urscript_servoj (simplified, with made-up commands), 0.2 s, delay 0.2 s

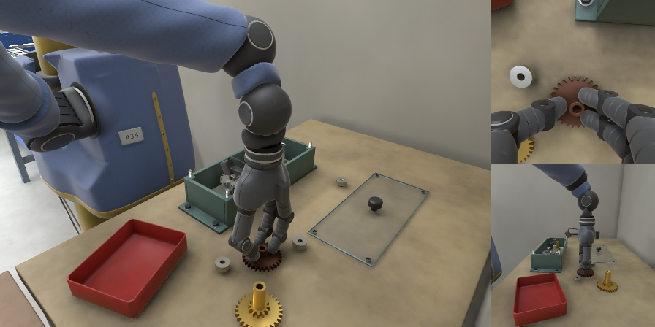R joints 136 28 -124 110 -68 34 76, 706 -131 850, 0 -1 -100, -1 100 -1, 15, tips 0 -19 176, 15 16 178, -15 21 178. Torso joints 353. Base. Camera 1000 -501 1283, -58 65 -48, 74 67 0
servoj([2.3684, 0.4835, -2.1593, 1.9168, -1.1866, 0.5873, 1.3310])
rq_move(230)
set_thumb([0.000, -0.019, 0.176])
set_index([0.015, 0.016, 0.178])
set_middle([-0.015, 0.021, 0.178])
set_torso([0.353])
set_base([0.000, 0.000, 0.0000])

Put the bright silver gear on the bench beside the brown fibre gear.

servoj([2.4485, 0.4652, -2.1532, 1.8739, -1.2309, 0.6859, 1.2878])
rq_move(221)
set_thumb([0.000, -0.022, 0.176])
set_index([0.015, 0.021, 0.177])
set_base([0.000, 0.000, -0.0002])
